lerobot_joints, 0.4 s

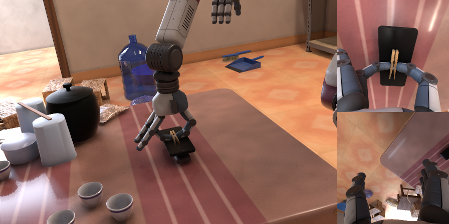R joints 157 -14 49 91 -48 -48 -14, 565 102 726, 0 0 -100, 0 100 0, 126, tips 0 -75 145, 23 74 147, 0 74 147, -23 74 147. L joints 116 5 -42 76 -92 42 140, 579 502 457, 0 0 -100, -71 -70 0, 9, tips 0 16 129, 23 -100 131, 0 -11 131, -23 -100 131. Torso joints 29. Camera 110 1197 901, 52 -76 -40, -85 -52 -11
{"right_j1.pos": 156.5, "right_j2.pos": -14.2, "right_j3.pos": 48.6, "right_j4.pos": 90.9, "right_j5.pos": -48.0, "right_j6.pos": -48.1, "right_j7.pos": -13.9, "right_grip.pos": 100, "right_thumb_x.pos": 0.0, "right_thumb_y.pos": -75.3, "right_thumb_z.pos": 145.1, "right_index_x.pos": 23.0, "right_index_y.pos": 73.6, "right_index_z.pos": 146.7, "right_middle_x.pos": 0.0, "right_middle_y.pos": 73.6, "right_middle_z.pos": 146.7, "right_ring_x.pos": -23.0, "right_ring_y.pos": 73.6, "right_ring_z.pos": 146.7, "left_j1.pos": 115.8, "left_j2.pos": 5.4, "left_j3.pos": -41.7, "left_j4.pos": 75.7, "left_j5.pos": -92.1, "left_j6.pos": 42.0, "left_j7.pos": 140.1, "left_grip.pos": 7, "left_thumb_x.pos": 0.0, "left_thumb_y.pos": 15.6, "left_thumb_z.pos": 129.0, "left_index_x.pos": 23.0, "left_index_y.pos": -100.2, "left_index_z.pos": 131.4, "left_middle_x.pos": 0.0, "left_middle_y.pos": -11.2, "left_middle_z.pos": 130.8, "left_ring_x.pos": -23.0, "left_ring_y.pos": -100.2, "left_ring_z.pos": 131.4, "t1.pos": 28.8}

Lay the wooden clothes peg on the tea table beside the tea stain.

{"right_j1.pos": 156.6, "right_j2.pos": -14.2, "right_j3.pos": 48.6, "right_j4.pos": 90.9, "right_j5.pos": -48.0, "right_j6.pos": -48.1, "right_j7.pos": -13.9, "right_grip.pos": 100, "right_thumb_x.pos": 0.0, "right_thumb_y.pos": -75.3, "right_thumb_z.pos": 145.1, "right_index_x.pos": 23.0, "right_index_y.pos": 73.6, "right_index_z.pos": 146.8, "right_middle_x.pos": 0.0, "right_middle_y.pos": 73.6, "right_middle_z.pos": 146.8, "right_ring_x.pos": -23.0, "right_ring_y.pos": 73.6, "right_ring_z.pos": 146.8, "left_j1.pos": 117.0, "left_j2.pos": 5.1, "left_j3.pos": -42.1, "left_j4.pos": 77.2, "left_j5.pos": -92.1, "left_j6.pos": 42.4, "left_j7.pos": 139.5, "left_grip.pos": 0, "left_thumb_x.pos": 0.0, "left_thumb_y.pos": 10.9, "left_thumb_z.pos": 126.0, "left_index_x.pos": 23.0, "left_index_y.pos": -91.7, "left_index_z.pos": 137.7, "left_middle_x.pos": 0.0, "left_middle_y.pos": -3.5, "left_middle_z.pos": 126.5, "left_ring_x.pos": -23.0, "left_ring_y.pos": -91.7, "left_ring_z.pos": 137.7, "t1.pos": 28.7}
